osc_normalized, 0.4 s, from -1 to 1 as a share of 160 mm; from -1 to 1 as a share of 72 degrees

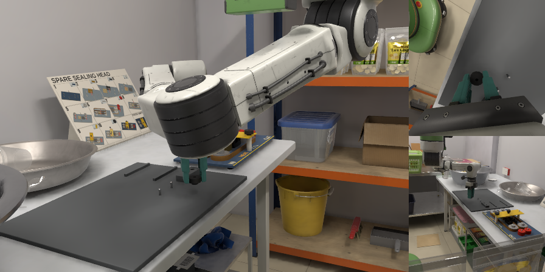R 629 52 58, 0 0 -100, 78 62 0, 28. Base. Camera 206 779 348, 46 -86 -23, -88 -47 -4

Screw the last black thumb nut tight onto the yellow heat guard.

[0.297, -0.619, 0.122, 0.000, 0.007, 0.501, 0.59, 0.000, 0.000, 0.000]
